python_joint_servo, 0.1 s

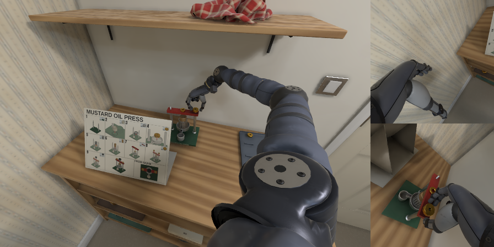R joints 64 79 -69 64 116 -59 -53, 520 -590 195, 0 0 -100, 89 46 0, 37, tips 15 21 124, 24 72 125, 6 73 125, -10 40 66, -21 40 59. L joints 88 51 -55 105 68 -98 45, 556 253 428, 0 0 -100, -100 0 0, 96, tips 15 12 123, 21 -106 124, 4 -106 125, -13 -107 122, -28 -104 102. Torso joints 799. Base. Head -47 41. Camera 107 -62 669, 51 -55 -66, -73 -68 0
right.servo_j([1.120, 1.384, -1.196, 1.115, 2.029, -1.037, -0.922])
right.gripper.move(0.037)
right.move_thumb(0.015, 0.021, 0.124)
right.move_index(0.024, 0.072, 0.125)
right.move_middle(0.006, 0.073, 0.125)
right.move_ring(-0.010, 0.040, 0.066)
right.move_little(-0.021, 0.040, 0.059)
left.servo_j([1.543, 0.898, -0.968, 1.835, 1.193, -1.712, 0.786])
left.gripper.move(0.096)
left.move_thumb(0.015, 0.012, 0.123)
left.move_index(0.021, -0.106, 0.124)
left.move_middle(0.004, -0.106, 0.125)
left.move_ring(-0.013, -0.107, 0.122)
left.move_little(-0.028, -0.104, 0.102)
torso.move(0.799)
base.move(0.000, 0.000, 0.000)
head.move(-0.821, 0.716)

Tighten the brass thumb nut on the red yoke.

right.servo_j([1.178, 1.223, -1.144, 0.815, 2.066, -1.366, -1.373])
right.move_thumb(0.016, 0.021, 0.124)
right.move_index(0.023, 0.073, 0.125)
right.move_little(-0.021, 0.040, 0.060)
left.servo_j([1.543, 0.898, -0.968, 1.833, 1.194, -1.711, 0.784])
head.move(-0.819, 0.715)
